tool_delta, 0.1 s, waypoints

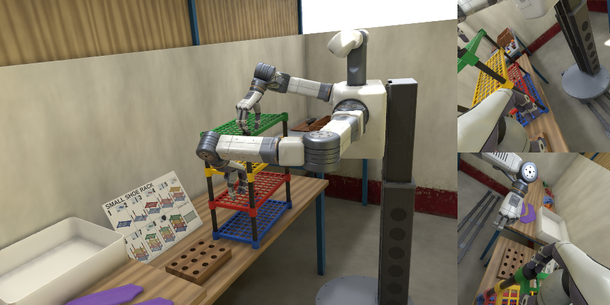R 54 326 1337, -1 100 -1, -78 -2 -62, 42, tips 15 18 125, 24 74 125, 6 74 124, -10 41 65, -21 39 59. L -18 486 1089, -1 100 1, -53 0 -85, 34, tips 15 -22 124, 24 -71 125, 6 -71 125, -10 -41 66, -21 -39 59. Base. Camera 848, -3 30 95, 100 10 0

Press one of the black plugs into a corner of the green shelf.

R499499529505500500502t500500500i500501501m500502501r500500499l500500499 L497501502500500500500t500500500m500499500r499501500l500500500 B500500500
